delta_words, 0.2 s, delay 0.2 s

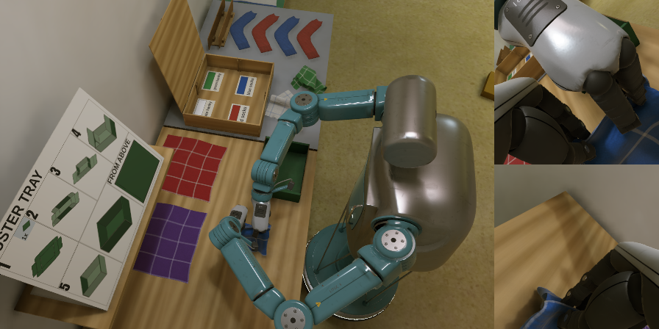R 44 1152 447, 0 100 -2, -20 -2 -98, 0, tips 14 34 125, 22 47 125, 2 49 125. L -26 1151 462, 0 100 2, -21 2 -98, 0, tips 16 -38 124, 21 -53 126, 5 -52 125. Base. Camera 1256, 0 85 52, 100 0 0

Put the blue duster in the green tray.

R right 16 up 29 away 17 cw 1t505532486i496481491m503490494 L right 13 up 30 away 17 tipaway 0t502471487i499520490m500510495 B500500500
